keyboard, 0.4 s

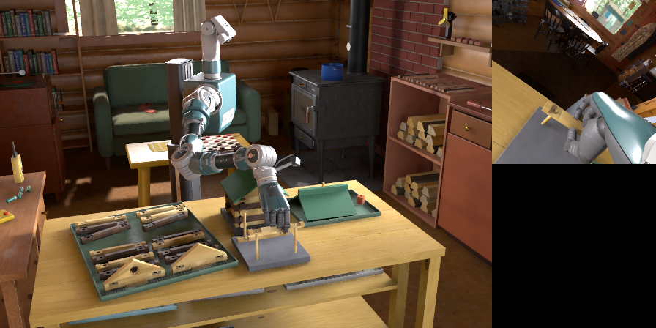R 88 709 1402, 4 100 1, 30 -1 -96, 8, tips 18 30 106, 18 63 107, 6 44 65, -10 42 58, -22 41 52. Base. Camera 810, -1 34 94, 100 2 0

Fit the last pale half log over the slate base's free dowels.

> a2 f53 w1 x4
